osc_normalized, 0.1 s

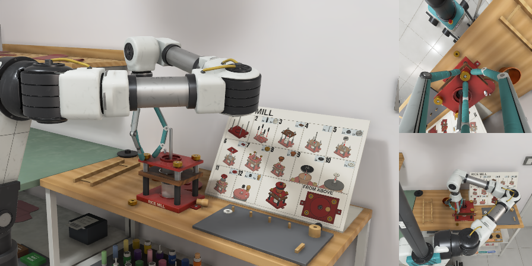R 387 -174 139, 3 -4 -100, 98 17 2, 31, tips 0 -22 200, 19 11 199, -20 11 200. Base. Camera -531 -906 471, 83 50 -22, 52 -85 2

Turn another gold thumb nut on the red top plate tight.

[0.000, 0.000, 0.000, -0.014, 0.014, 0.311, 0.76, 0.000, 0.009, 0.000, -0.006, -0.006, 0.000, 0.008, -0.007, 0.000, 0.000, 0.000, 0.000]
